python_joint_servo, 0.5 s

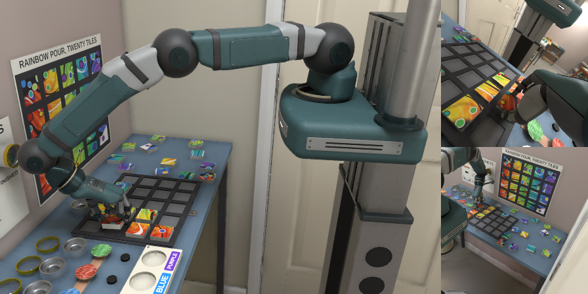R joints -19 84 47 91 -160, 539 141 45, -4 -23 -97, -100 -6 5, 26, tips 15 19 124, 15 75 125, 7 45 63. Torso joints 778. Base. Camera 227 899 593, 7 -91 -41, -100 -9 2
arm.servo_j([-0.338, 1.462, 0.819, 1.592, -2.794])
arm.gripper.move(0.026)
arm.move_thumb(0.015, 0.019, 0.124)
arm.move_index(0.015, 0.075, 0.125)
arm.move_middle(0.007, 0.045, 0.063)
torso.move(0.778)
base.move(0.000, 0.000, 0.000)

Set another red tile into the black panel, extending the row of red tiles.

arm.servo_j([-0.342, 1.508, 0.762, 1.607, -2.753])
arm.gripper.move(0.011)
arm.move_thumb(0.016, 0.029, 0.123)
arm.move_index(0.016, 0.066, 0.124)
